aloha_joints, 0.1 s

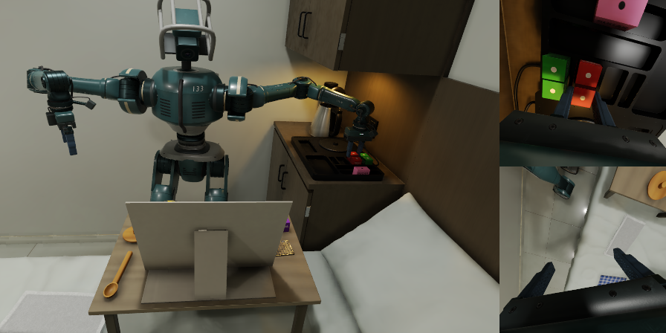R joints 114 75 -98 120 -77 100 -82, 361 -328 1057, 0 0 -100, 79 61 0, 110. L joints 80 127 -90 75 -83 85 -45, 45 738 961, -3 0 -100, 13 -99 0, 34. Torso joints 395. Base. Camera 1296 263 1494, -89 1 -45, -2 100 7
[1.398, 2.211, -1.574, 1.307, -1.455, 1.480, -0.780, 0.31, 1.995, 1.314, -1.715, 2.093, -1.343, 1.748, -1.436, 1.00, 0.395, 0.000, 0.000, 0.000]

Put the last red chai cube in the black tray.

[1.403, 2.209, -1.591, 1.307, -1.455, 1.466, -0.780, 0.30, 1.995, 1.314, -1.714, 2.093, -1.343, 1.748, -1.435, 1.00, 0.395, 0.000, 0.000, 0.000]
